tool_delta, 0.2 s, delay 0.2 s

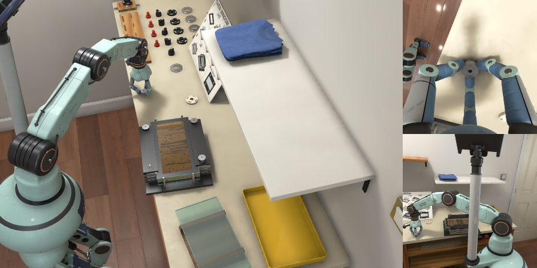R -306 1475 1650, 1 100 0, 97 -1 23, 23, tips 0 -19 146, 16 12 147, -16 9 146. Base. Camera 1491, -2 73 68, 100 3 0

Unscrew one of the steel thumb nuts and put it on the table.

R500500501500500500513t500493500i507503500m494504500 B500500500
